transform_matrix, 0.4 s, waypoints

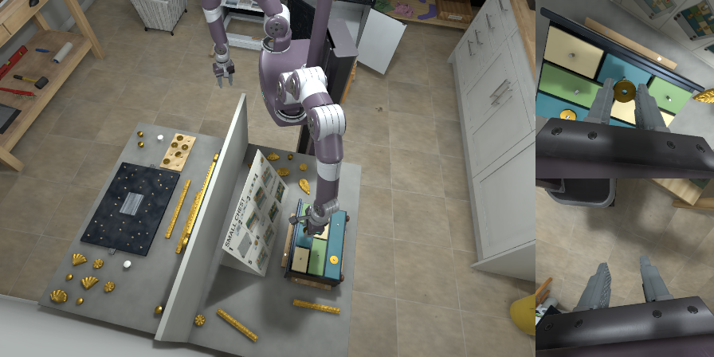R 300 -234 149, 1 0 -100, 96 27 1, 43. L 54 599 174, 12 -1 -99, -11 -99 0, 32. Base. Camera 289 955 1255, -10 -48 -87, -99 15 3
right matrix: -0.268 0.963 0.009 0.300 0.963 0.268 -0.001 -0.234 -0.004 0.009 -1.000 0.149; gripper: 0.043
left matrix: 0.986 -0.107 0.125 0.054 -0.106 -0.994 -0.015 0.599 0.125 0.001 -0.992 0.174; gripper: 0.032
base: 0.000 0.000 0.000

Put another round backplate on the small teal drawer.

right matrix: -0.268 0.963 0.010 0.300 0.963 0.268 -0.001 -0.234 -0.004 0.009 -1.000 0.149
left matrix: 0.987 -0.107 0.124 0.055 -0.104 -0.994 -0.026 0.599 0.126 0.012 -0.992 0.144; gripper: 0.027
